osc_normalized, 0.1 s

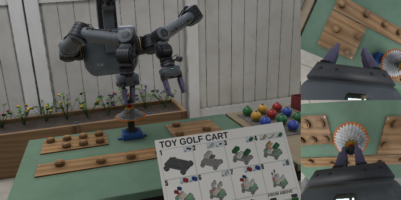R 588 14 174, 0 0 -100, -14 99 0, 25. L 557 247 182, 47 12 -88, 26 -97 0, 68. Base. Camera 1991 -170 581, -94 19 -28, 21 97 -6

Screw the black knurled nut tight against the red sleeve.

[0.000, 0.000, 0.000, 0.000, 0.000, 0.000, 0.20, 0.000, 0.000, 0.000, 0.000, 0.000, 0.000, -0.45, 0.000, 0.000, 0.000]
